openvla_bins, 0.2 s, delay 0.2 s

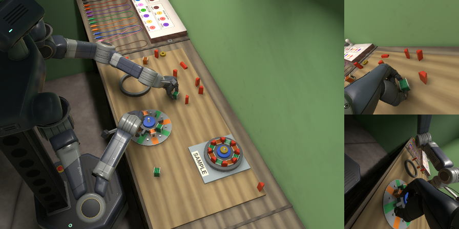R -150 66 1376, 22 54 81, -29 -76 58, 18, tips 15 24 124, 15 70 126, 6 44 71, -10 40 63, -21 40 56. L 11 -95 1571, 24 68 69, -43 71 -56, 10, tips 15 -29 124, 16 -65 125, 6 -44 70, -10 -40 62, -21 -39 56. Base. Camera 2011, 0 -62 -79

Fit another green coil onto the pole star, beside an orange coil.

147 156 109 124 119 162 46 128 128 128 128 128 128 128 128 128 128 128 129 128 128 129 118 132 112 128 156 167 0 128 128 128 128 128 128 128 128 127 128 128 127 129 127 127 128 128 128
